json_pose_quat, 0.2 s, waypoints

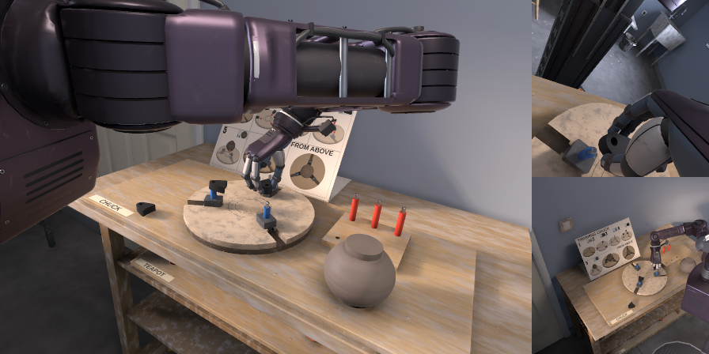R 397 -212 965, 2 0 -100, -63 78 -1, 21, tips 12 19 104, 20 50 105, 5 55 105, -9 35 47, -18 35 43. Base. Camera -180 -327 1239, 90 18 -40, 21 -98 5
{"arm": {"position": [0.397, -0.212, 0.965], "rotation": [0.009, -0.335, 0.942, -0.005], "gripper": 0.021, "thumb": [0.012, 0.019, 0.104], "index": [0.020, 0.050, 0.105], "middle": [0.005, 0.055, 0.105], "ring": [-0.009, 0.035, 0.047], "little": [-0.018, 0.035, 0.043]}, "base": [0.000, 0.000, 0.000]}

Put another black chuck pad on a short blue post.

{"arm": {"position": [0.397, -0.214, 0.958], "rotation": [0.005, -0.330, 0.944, -0.001], "gripper": 0.006, "thumb": [0.014, 0.031, 0.101], "index": [0.019, 0.045, 0.104], "middle": [0.005, 0.050, 0.103], "ring": [-0.009, 0.036, 0.047], "little": [-0.018, 0.034, 0.044]}}
